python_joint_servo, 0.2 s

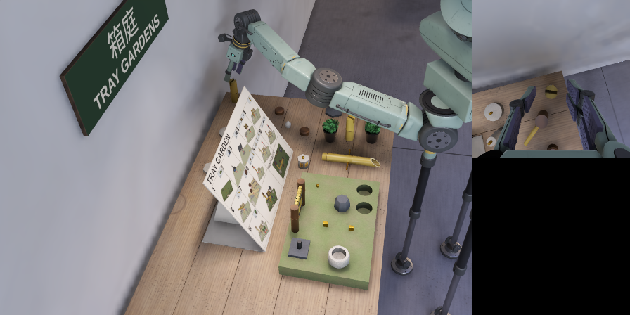R joints 30 108 89 44 87 85 -25, 679 -597 982, 23 -27 -94, -76 -65 0, 55. Torso joints 590. Base. Camera 1095 949 2091, -18 -70 -69, -94 33 -10
arm.servo_j([0.524, 1.883, 1.545, 0.773, 1.524, 1.486, -0.445])
arm.gripper.move(0.055)
torso.move(0.590)
base.move(0.000, 0.000, 0.000)

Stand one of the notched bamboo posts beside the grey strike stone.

arm.servo_j([0.517, 1.877, 1.546, 0.785, 1.526, 1.479, -0.449])
